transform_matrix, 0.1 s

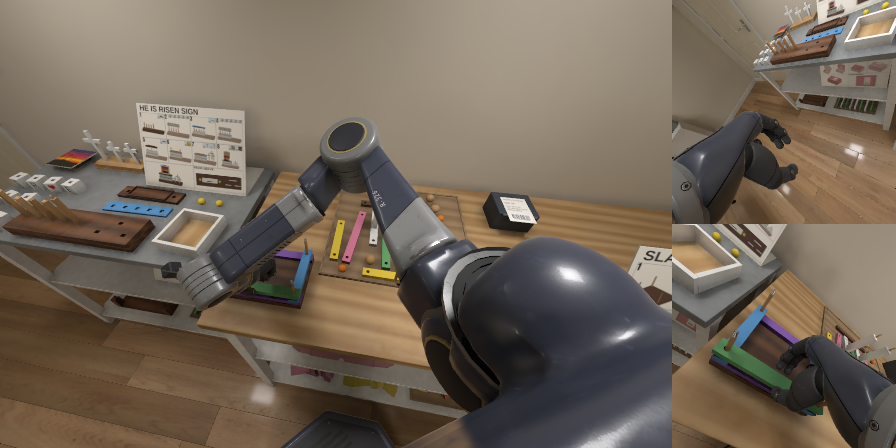R 476 -64 73, 1 1 -100, 72 -69 1, 26, tips 14 26 124, 24 67 125, 6 67 125, -10 40 62, -21 39 56. L 386 411 220, 0 0 -100, -99 -17 0, 32, tips 15 -23 124, 23 -70 125, 7 -70 125, -10 -40 66, -22 -39 59. Base. Head -34 46. Camera 100 -44 621, 57 -39 -72, -56 -83 0
right matrix: 0.691 0.722 0.015 0.476 0.722 -0.692 0.005 -0.064 0.014 0.007 -1.000 0.073; gripper: 0.026; thumb: 0.014 0.026 0.124; index: 0.024 0.067 0.125; middle: 0.006 0.067 0.125; ring: -0.010 0.040 0.062; little: -0.021 0.039 0.056
left matrix: 0.171 -0.985 0.001 0.386 -0.985 -0.171 -0.001 0.411 0.001 -0.001 -1.000 0.220; gripper: 0.032; thumb: 0.015 -0.023 0.124; index: 0.023 -0.070 0.125; middle: 0.007 -0.070 0.125; ring: -0.010 -0.040 0.066; little: -0.022 -0.039 0.059
base: 0.000 0.000 0.000
head: -0.600 0.804

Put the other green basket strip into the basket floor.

right matrix: 0.728 0.685 0.014 0.474 0.685 -0.728 0.003 -0.078 0.013 0.007 -1.000 0.096; index: 0.024 0.068 0.125; ring: -0.010 0.040 0.065; little: -0.021 0.039 0.059
left matrix: 0.171 -0.985 0.000 0.386 -0.985 -0.171 0.000 0.411 0.000 0.000 -1.000 0.220; middle: 0.006 -0.071 0.125; little: -0.021 -0.039 0.058
